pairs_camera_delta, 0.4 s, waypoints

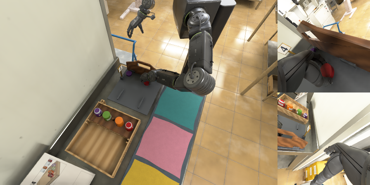R -17 -405 996, 3 52 85, -90 39 -20, 81, tips 13 -10 103, 18 89 104, 3 90 105, -11 90 102, -24 88 86. L 57 -76 1024, 4 52 85, 68 61 -40, 37, tips 13 -12 105, 20 -62 105, 5 -61 106, -8 -33 49, -18 -33 44. Base. Camera 857, -3 -52 -85

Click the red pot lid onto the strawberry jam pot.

R: position x=+0 y=-1 z=+0 rotation rx=+0.0 ry=+0.2 rz=+0.5 | L: position x=-11 y=+5 z=-49 rotation rx=-0.1 ry=-2.7 rz=-4.5 grip=-15 thumb thumb_x=+1 thumb_y=-20 thumb_z=-4 index index_x=-1 index_y=+9 index_z=-2 middle middle_x=+0 middle_y=+11 middle_z=-3 ring ring_x=+0 ring_y=+0 ring_z=-1 little little_x=+0 little_y=-1 little_z=-1 | base forward=+0 left=+0 turn_left=+0.0
